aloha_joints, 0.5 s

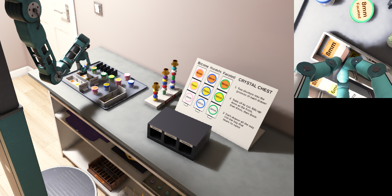R joints -16 6 108 38 -91 111, 432 171 919, 17 5 -98, 0 -100 -5, 1, tips 0 -10 153, 7 4 152, -7 4 152. Torso joints 765. Base. Camera -388 -1073 1728, 62 54 -57, 68 -74 3
[-0.275, 0.112, 1.892, 0.671, -1.591, 1.946, 0.00, 0.000, -0.010, 0.153, 0.007, 0.004, 0.152, -0.007, 0.004, 0.152, 0.765, 0.000, 0.000, 0.000]

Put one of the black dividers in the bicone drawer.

[-0.275, 0.102, 1.852, 0.671, -1.552, 1.913, 0.00, 0.000, 0.003, 0.146, -0.007, -0.004, 0.143, 0.005, -0.004, 0.144, 0.765, 0.000, 0.000, 0.001]
